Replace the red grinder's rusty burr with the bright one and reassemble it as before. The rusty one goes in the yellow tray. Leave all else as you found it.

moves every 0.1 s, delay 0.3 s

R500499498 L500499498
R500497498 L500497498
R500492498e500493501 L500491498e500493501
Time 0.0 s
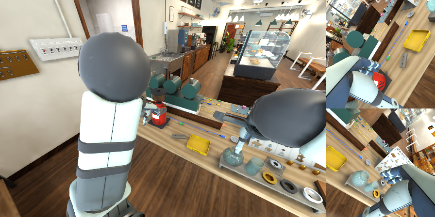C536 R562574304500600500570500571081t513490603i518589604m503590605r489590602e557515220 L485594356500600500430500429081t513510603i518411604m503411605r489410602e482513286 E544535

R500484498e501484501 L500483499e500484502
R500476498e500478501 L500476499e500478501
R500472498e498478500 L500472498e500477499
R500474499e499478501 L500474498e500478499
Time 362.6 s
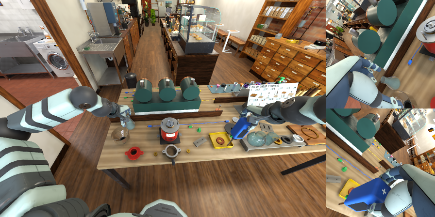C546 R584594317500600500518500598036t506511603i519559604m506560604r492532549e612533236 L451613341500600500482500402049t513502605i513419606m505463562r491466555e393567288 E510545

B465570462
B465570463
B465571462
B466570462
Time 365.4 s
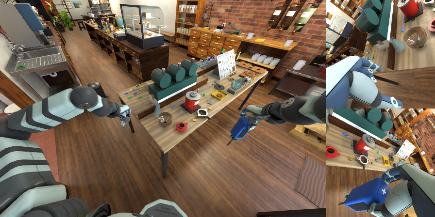C546 R584593317501600500518500598036t506511603i519559604m506560604r492532549e610533234 L452613342500600500482500402049t513502605i513419606m505463562r491466555e392567289 E510545

hold
hold
hold
hold
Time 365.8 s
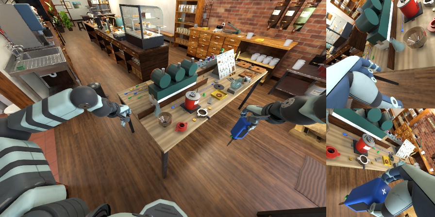C546 R584594317500600500519500598036t506511603i519559604m506560604r492532549e609533233 L451613342500600500482500402049t513502605i513419606m505463562r491466555e390567289 E510545

hold
hold
hold
B501502499
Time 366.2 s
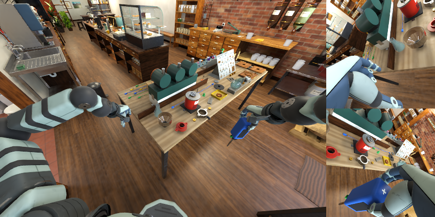C546 R584593316501600500518500598036t506511603i519559604m506560604r492532549e609533233 L452613341500600500482500402049t513502605i513419606m505463562r491466555e391567289 E510545

B502506498
B503512496
B504517494
B506523493
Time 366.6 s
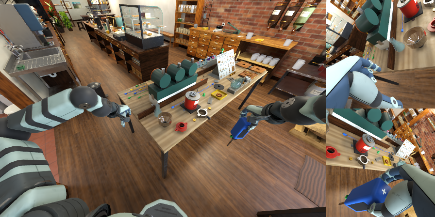C546 R584594317500600500518500598036t506511603i519559604m506560604r492532549e609533233 L451613341500600500482500402049t513502605i513419606m505463562r491466555e390567289 E510545

B507528491
B509533489
B510537487
B512542486
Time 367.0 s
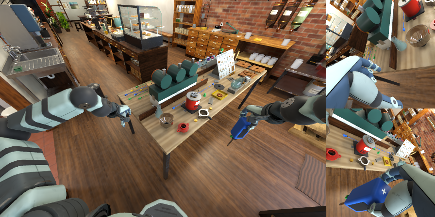C546 R583594317500600500518500598036t506511603i519559604m506560604r492532549e610533234 L451613342500600500482500402049t513502605i513419606m505463562r491466555e391567288 E510545

B513546485
B514550483
B514553482
B516557481
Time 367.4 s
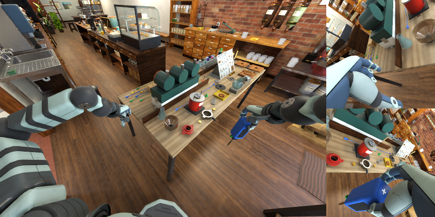C546 R584594317500600500518500598036t506511603i519559604m506560604r492532549e611533233 L451613342500600500482500402049t513502605i513419606m505463562r491466555e392567287 E510545

B517561480
B518564478
B518566478
B519568477
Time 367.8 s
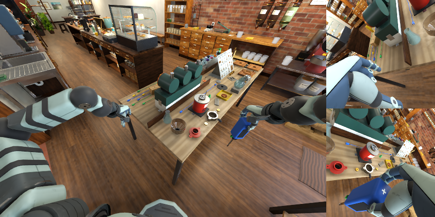C546 R584594317500600500518500598036t506511603i519559604m506560604r492532549e612533233 L451613342500600500482500402049t513502605i513419606m505463562r491466555e393567287 E510545

B519569477
B520570476
B520571476
B520571476
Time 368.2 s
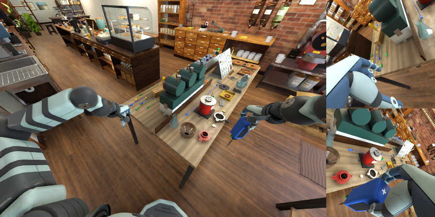C546 R584594317500600500518500598036t506511603i519559604m506560604r492532549e612533233 L452613342500600500482500402049t513502605i513419606m505463562r491466555e393567286 E510545

B520572476
B520572476
B520571476
B520569476
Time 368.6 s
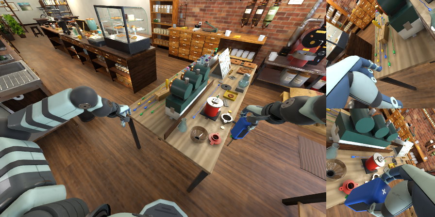C546 R584594317501600500518500598036t506511603i519559604m506560604r492532549e613533233 L452613342500600500482500402049t513502605i513419606m505463562r491466555e393567286 E510545

B520568477
B519566478
B518564479
B516560479
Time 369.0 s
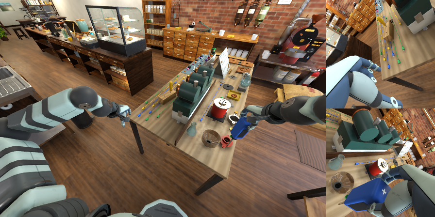C546 R584593317501600500518500598036t506511603i519559604m506560604r492532549e613533233 L452613342500600500482500402049t513502605i513419606m505463562r491466555e394567286 E510545

B516558480
B515554482
B514551483
B512547484
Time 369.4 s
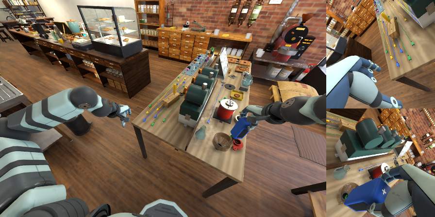C546 R584593316501600500518500598036t506511603i519559604m506560604r492532549e612533233 L452614341500600500482500402049t513502605i513419606m505463562r491466555e393567286 E510545

B511542486
B510537488
B509533489
B508528490
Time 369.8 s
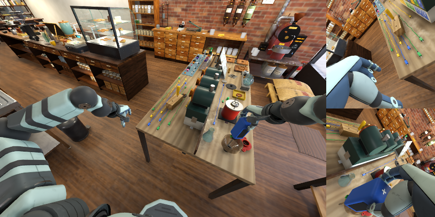C546 R584593316501600500518500598036t506511603i519559604m506560604r492532549e612533233 L452614341500600500482500402049t513502605i513419606m505463562r491466555e393567287 E510545

B506523492
B505518494
B503512496
B502507498
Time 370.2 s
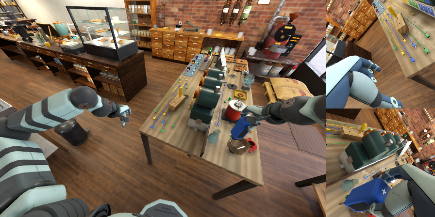C546 R584593316501600500518500598036t506511603i519559604m506560604r492532549e611533233 L452613341500600500482500402049t513502605i513419606m505463562r491466555e392567288 E510545

hold
B501504498
B502509496
B504515494
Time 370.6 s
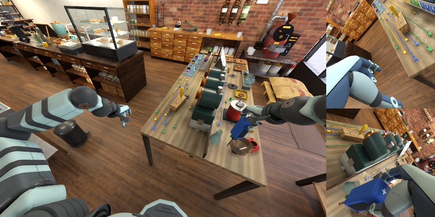C546 R584593316501600500518500598036t506511603i519559604m506560604r492532549e610533233 L452613341500600500482500402049t513502605i513419606m505463562r491466555e391567288 E510545

B506521493
B507526491
B509531489
B510535486
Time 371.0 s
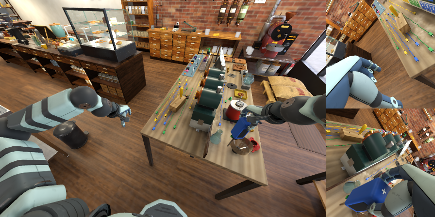C546 R583594317500600500518500598036t506511603i519559604m506560604r492532549e609533234 L451613342500600500482500402049t513502605i513419606m505463562r491466555e390567289 E510545

B511540485
B512545483
B514549482
B515552480
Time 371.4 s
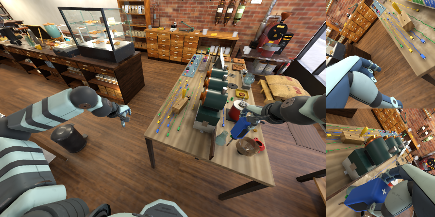C546 R584594317500600500518500598036t506511603i519559604m506560604r492532549e611533233 L451613342500600500482500402049t513502605i513419606m505463562r491466555e392567287 E510545

B516556479
B516560478
B518563477
B518565476
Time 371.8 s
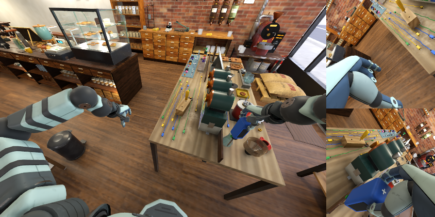C546 R584594317500600500518500598036t506511603i519559604m506560604r492532549e612533233 L451613342500600500482500402049t513502605i513419606m505463562r491466555e392567287 E510545

B519567475
B520568474
B521570473
B521571473
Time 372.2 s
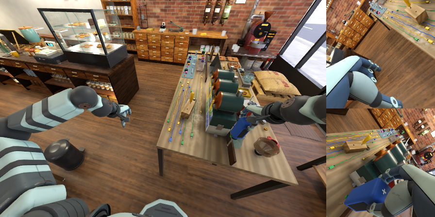C546 R584594317500600500518500598036t506511603i519559604m506560604r492532549e612533233 L451613342500600500482500402049t513502605i513419606m505463562r491466555e393567287 E510545

B520572473
B520572473
B521572473
B521570474
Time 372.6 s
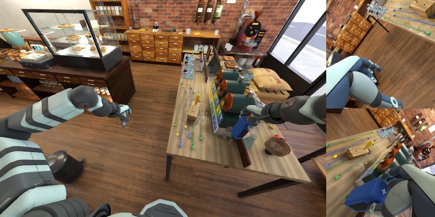C546 R584594317500600500518500598036t506511603i519559604m506560604r492532549e613533233 L452613342500600500482500402049t513502605i513419606m505463562r491466555e393567286 E510545

B520569474
B519568474
B519567475
B518564476
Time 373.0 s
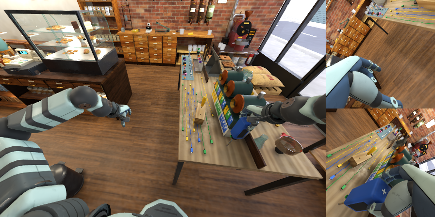C546 R584593317501600500518500598036t506511603i519559604m506560604r492532549e613533233 L452613342500600500482500402049t513502605i513419606m505463562r491466555e394567286 E510545

B518562477
B517558478
B515555480
B514551480
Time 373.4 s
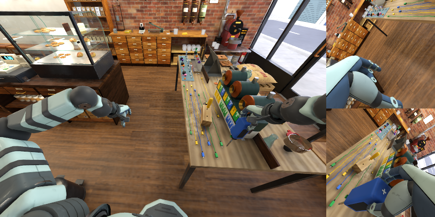C546 R584593317501600500518500598036t506511603i519559604m506560604r492532549e612533233 L452613341500600500482500402049t513502605i513419606m505463562r491466555e393567286 E510545

B513547482
B512543484
B511539486
B509534487
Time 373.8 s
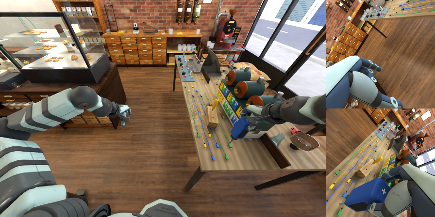C546 R584593316501600500518500598036t506511603i519559604m506560604r492532549e612533233 L452614341500600500482500402049t513502605i513419606m505463562r491466555e393567286 E510545

B508529489
B506524491
B505519493
B504513495
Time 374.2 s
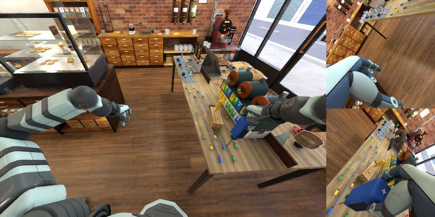C546 R584593316501600500518500598036t506511603i519559604m506560604r492532549e611533233 L452614341500600500482500402049t513502605i513419606m505463562r491466555e392567287 E510545

B502508497
hold
hold
hold
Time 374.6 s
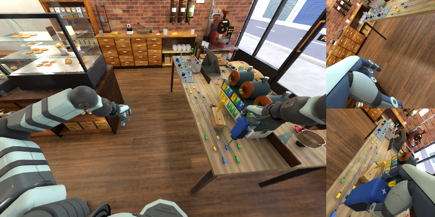C546 R584593316501600500518500598036t506511603i519559604m506560604r492532549e610533233 L452613341500600500482500402049t513502605i513419606m505463562r491466555e392567288 E510545

hold
hold
hold
B501501499
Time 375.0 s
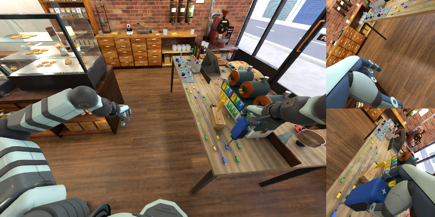C546 R584593316500600500518500598036t506511603i519559604m506560604r492532549e609533233 L451613341500600500482500402049t513502605i513419606m505463562r491466555e390567289 E510545

B505504493
B512509482
B521515470
B530521459
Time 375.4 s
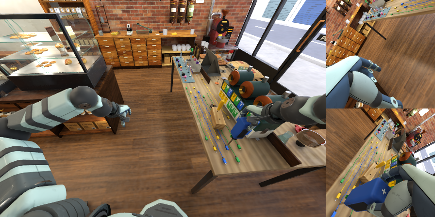C546 R584593317500600500518500598036t506511603i519559604m506560604r492532549e609533233 L451613341500600500482500402049t513502605i513419606m505463562r491466555e390567288 E510545

B538526449
B544529440
B550532432
B554535426
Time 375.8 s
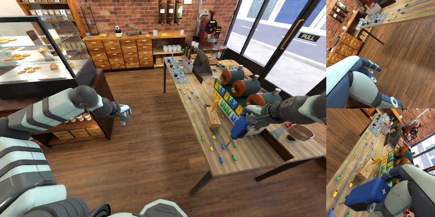C546 R584594317500600500518500598036t506511603i519559604m506560604r492532549e609533235 L451613342500600500482500402049t513502605i513419606m505463562r491466555e390567286 E510545

B557537422
B559538419
B560539418
B560538418
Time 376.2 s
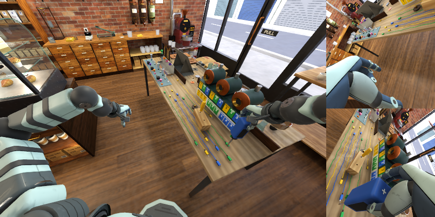C546 R584594317501600500518500598036t506511603i519559604m506560604r492532549e611533234 L452613342500600500482500402049t513502605i513419606m505463562r491466555e390567283 E510545

B559537420
B555535425
B550534431
B545530438
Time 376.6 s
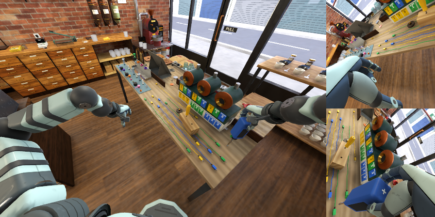C546 R584593317501600500518500598036t506511603i519559604m506560604r492532549e611533234 L452614342500600500482500402049t513502605i513419606m505463562r491466555e391567282 E510545

B539526446
B532522456
B524517466
B516511478
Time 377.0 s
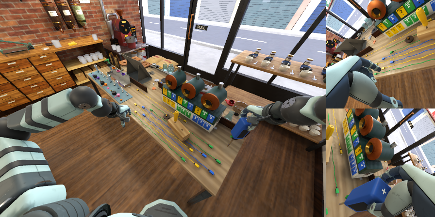C546 R584593316501600500518500598036t506511603i519559604m506560604r492532549e611533232 L452614341500600500482500402049t513502605i513419606m505463562r491466555e391566283 E510545

B507505489
hold
hold
hold
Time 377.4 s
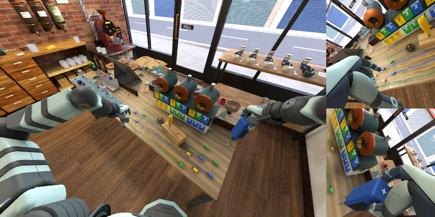C546 R584593316501600499518500598036t506511603i519559604m506560604r492532549e610533231 L452614341500600500482500402049t513502605i513419606m505463562r491466555e391566286 E510545

hold
hold
hold
hold
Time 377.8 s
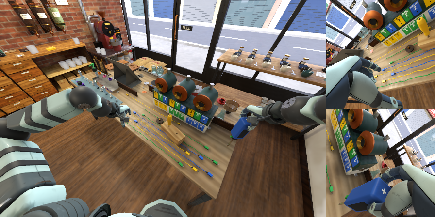C546 R584593317500600500518500598036t506511603i519559604m506560604r492532549e609533234 L451613342500600500482500402049t513502605i513419606m505463562r491466555e390567289 E510545

hold
R496500500500499500500
R490502504500497500500
R482506511500494500500
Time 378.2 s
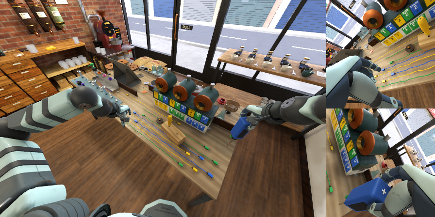C546 R584594316501600499518500598036t506511603i519559604m506560604r492532549e609533233 L452614341500600500482500402049t513502605i513419606m505463562r491466555e391567288 E510545

R474509516500491500500
R465513520500488500500
R459514523500486501500
R457515524500485501500
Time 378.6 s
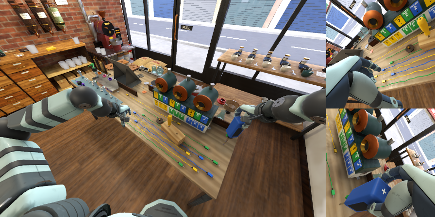C546 R579596320501600499513500599036t506511603i519559604m506560604r492532549e608532237 L451613342500600500482500402049t513502605i513419606m505463562r491466555e390567289 E510545

R457515524500485501500
R457516524501485501500
R457516525501485501500
R458515525500485501500e477512537
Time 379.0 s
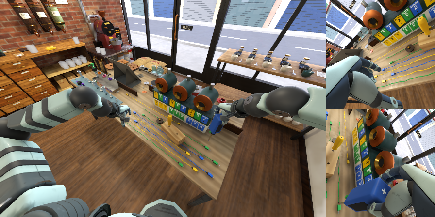C546 R563602330500600499493501600036t506511603i519559604m506560604r492532549e601531249 L452613341500600500482500402049t513502605i513419606m505463562r491466555e391567288 E510545

R458515524500486500500
R458515524500486500500
R459515524501486501500
R464513521501487501500
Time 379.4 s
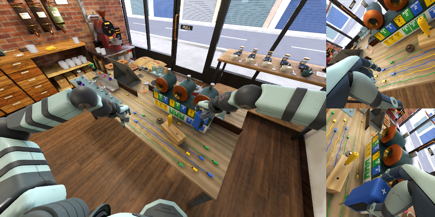C546 R545609341499600499472501596036t506511603i519559604m506560604r492532549e592534264 L452613341500600500482500402049t513502605i513419606m505463562r491466555e391567288 E510545

R470510517501489501500
R479506511500493501500
R488503505500496500500
R495500501
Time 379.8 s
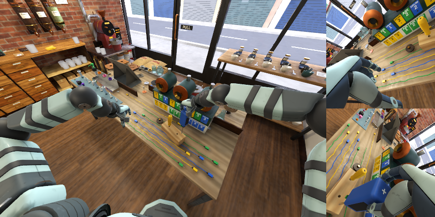C546 R529616352499600499454500589036t506511603i519559604m506560604r492532549e581539277 L452614341500600500482500402049t513502605i513419606m505463562r491466555e391567288 E510545

R500499499501499500500
hold
hold
hold
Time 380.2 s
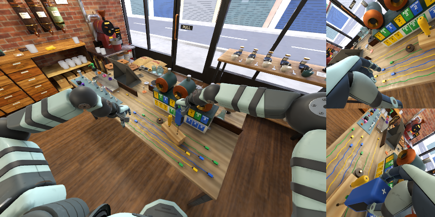C546 R524618355499600499449500586036t506511603i519559604m506560604r492532549e576542281 L452613341500600500482500402049t513502605i513419606m505463562r491466555e391567288 E510545

hold
hold
hold
R502498498
